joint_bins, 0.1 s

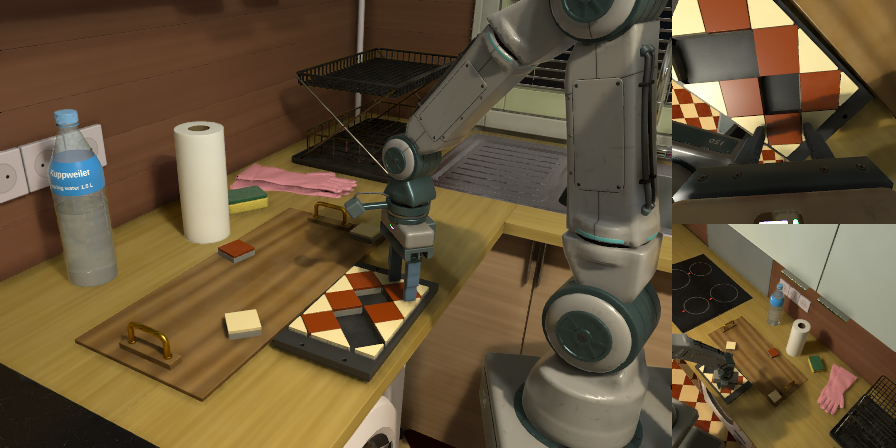R joints 34 5 -6 136 1 39 -64, 306 -202 43, 0 0 -100, 40 -92 -1, 55. Torso joints 488. Base. Camera 320 667 559, 10 -90 -43, -99 -12 2

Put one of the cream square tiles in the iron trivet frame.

130 130 127 122 128 132 117 127 128 128 128 128
